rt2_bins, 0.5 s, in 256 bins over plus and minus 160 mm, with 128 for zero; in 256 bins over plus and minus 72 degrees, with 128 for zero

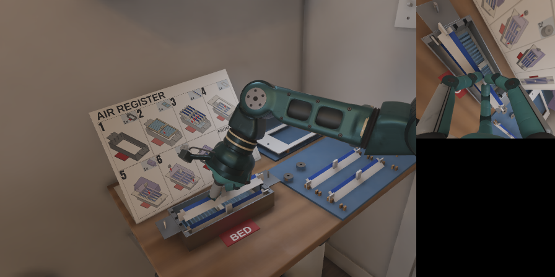R 401 243 99, 48 6 -87, 55 -80 25, 8, tips 0 -16 152, 5 3 151, -13 8 152. Base. Camera -96 422 525, 83 -27 -49, -37 -92 -12

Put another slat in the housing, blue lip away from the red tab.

0 128 128 125 130 119 129 255 128 128 128 128 128 128 128 128 128 128 128 128
